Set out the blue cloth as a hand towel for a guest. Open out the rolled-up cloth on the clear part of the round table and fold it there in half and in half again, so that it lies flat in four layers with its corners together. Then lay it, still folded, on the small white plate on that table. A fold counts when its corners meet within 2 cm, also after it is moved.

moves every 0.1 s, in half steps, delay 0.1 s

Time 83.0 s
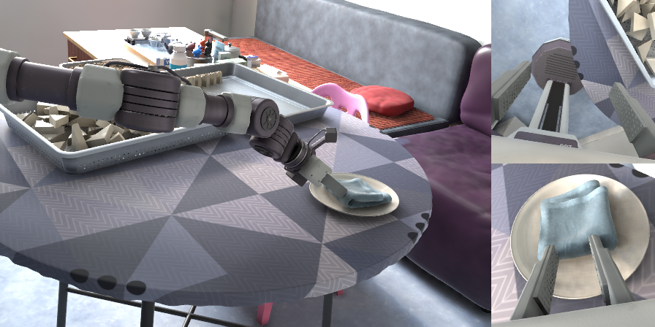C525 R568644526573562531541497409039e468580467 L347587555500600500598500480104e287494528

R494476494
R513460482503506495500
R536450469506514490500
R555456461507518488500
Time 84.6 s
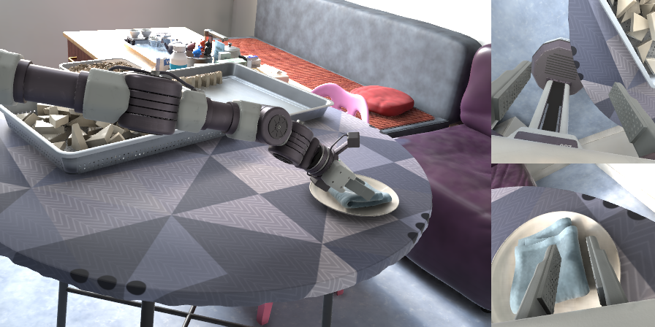C525 R582642519581553524529500404033e468586478 L347587555500600500598500480104e287494528

R494506501500500500490
R496502502
R497500505500500500482
R496498507
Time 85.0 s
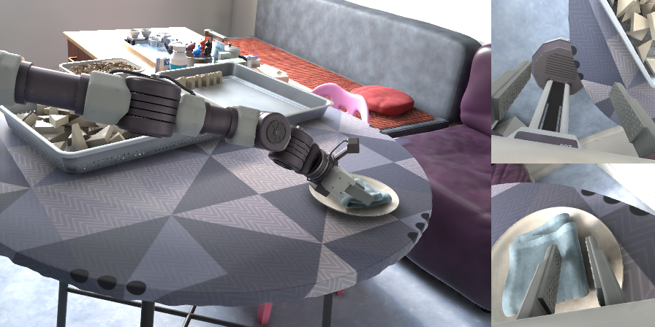C525 R582644520581553525529500404025e467588481 L347587555500600500598500480104e287494528

R495498504500500500490
R494498506500500500494
R494498506
R494496501501500498497
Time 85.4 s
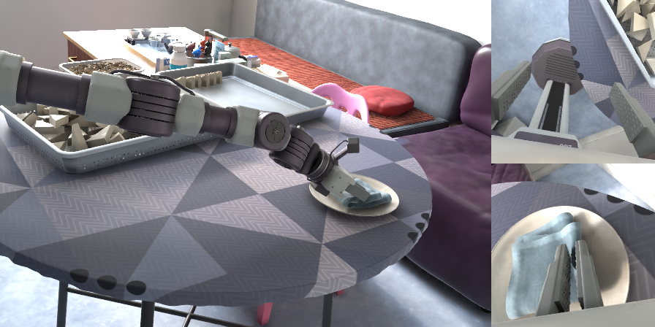C525 R583644521581554525529500404009e466589484 L347587555500600500598500480104e287494528

hold
R495496497
hold
hold
